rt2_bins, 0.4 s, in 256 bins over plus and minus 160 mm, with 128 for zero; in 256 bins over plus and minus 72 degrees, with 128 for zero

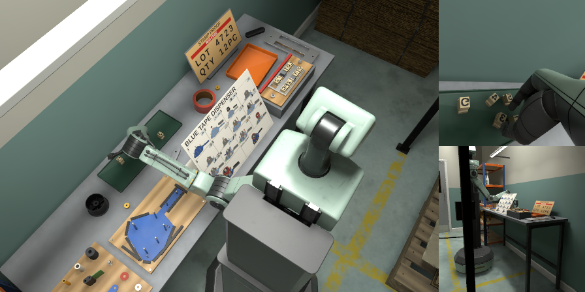R 54 677 912, 2 1 -100, 70 72 2, 14, tips 19 33 149, 20 80 150, 8 52 90, -14 48 80. Base. Camera -392 -62 2296, 40 30 -87, 57 -82 -2

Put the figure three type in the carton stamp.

0 128 128 127 128 128 127 225 128 128 128 128 128 128 128 128 128 128 128 128 128 128 128
